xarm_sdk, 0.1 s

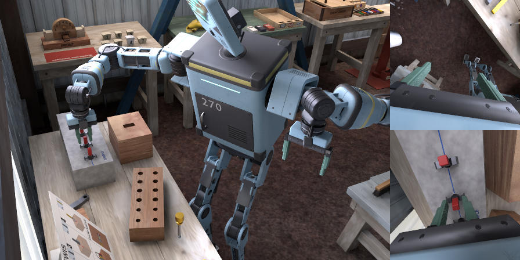R 431 -454 148, 0 1 -100, -87 50 1, 34. L 290 405 361, 0 0 -100, 0 -100 0, 110. Base. Camera 1240 648 1095, -68 -47 -56, -58 81 3
right.set_servo_cartesian([430.7, -453.9, 148.3, 179.5, 0.4, -120.1])
right.set_gripper_position(260)
left.set_servo_cartesian([290.3, 405.1, 361.2, -179.9, 0.1, 0.0])
left.set_gripper_position(850)
base.move(0.0, 0.0, 0.0)

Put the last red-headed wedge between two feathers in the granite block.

right.set_servo_cartesian([428.6, -453.0, 181.8, 179.6, 0.4, -120.1])
left.set_servo_cartesian([290.4, 405.3, 361.2, -179.9, 0.1, 0.0])
base.move(0.0, 0.1, 0.0)
